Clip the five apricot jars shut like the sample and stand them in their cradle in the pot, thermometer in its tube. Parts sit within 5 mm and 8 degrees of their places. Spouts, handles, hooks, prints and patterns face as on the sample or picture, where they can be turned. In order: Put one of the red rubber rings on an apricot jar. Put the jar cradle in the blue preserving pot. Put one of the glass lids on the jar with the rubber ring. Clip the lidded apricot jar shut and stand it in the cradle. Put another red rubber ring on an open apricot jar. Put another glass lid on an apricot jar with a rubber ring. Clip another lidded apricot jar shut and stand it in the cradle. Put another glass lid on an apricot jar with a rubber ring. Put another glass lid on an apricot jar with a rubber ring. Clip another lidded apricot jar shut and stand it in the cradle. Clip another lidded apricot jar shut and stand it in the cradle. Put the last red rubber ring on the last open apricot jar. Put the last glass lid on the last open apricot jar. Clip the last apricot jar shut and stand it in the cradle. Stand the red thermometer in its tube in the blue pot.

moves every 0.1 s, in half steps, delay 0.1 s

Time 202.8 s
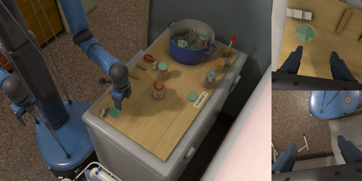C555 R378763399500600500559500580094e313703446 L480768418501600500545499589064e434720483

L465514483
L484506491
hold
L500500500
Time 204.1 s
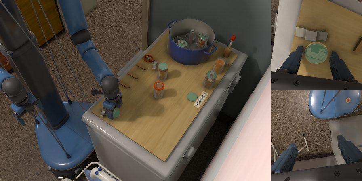C555 R378763399500600500559500580094e313703446 L471781413500600500545500589064e432720483

hold
hold
L500500500500500500460
L500500500500500500460
L500500500500500500460
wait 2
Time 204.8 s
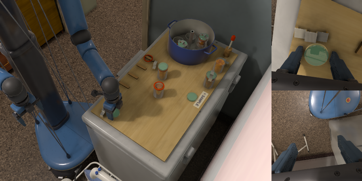C555 R378763399500600500559500580094e313703446 L471783413500600500545500589064e432720483

L500498500500500500460
L500496500500500500490
L500480500500500500490
L502460502500500500490
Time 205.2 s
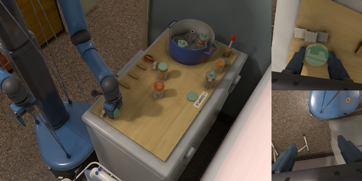C555 R378763399500600500559500580094e313703446 L471783413500600500545500589052e432720483

L510440504
L522430511
L547440524
L573456536
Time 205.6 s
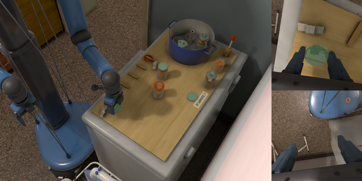C555 R378763399500600500559500580094e313703446 L473771415500600500545500589052e432720483

L589466543
L593470545
L591470545
L591470545
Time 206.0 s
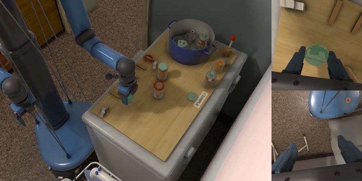C555 R378763399500600500559500580094e313703446 L491762423500600500545500589052e439719482

L593472545
L591476545
L591486545
L587494543
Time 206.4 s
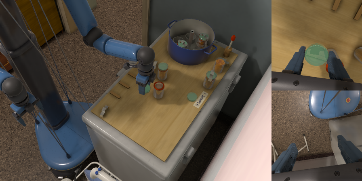C555 R378763399500600500559500580094e313703446 L511756433500600500545500589052e449716480

L567498532
L543500521
L520500511
hold
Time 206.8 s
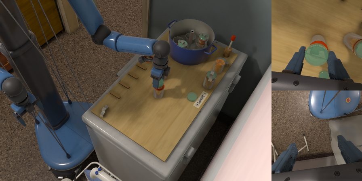C555 R378763399500600500559500580094e313702446 L526756441500600500545500589052e458713479

hold
hold
L500510500
L502520500
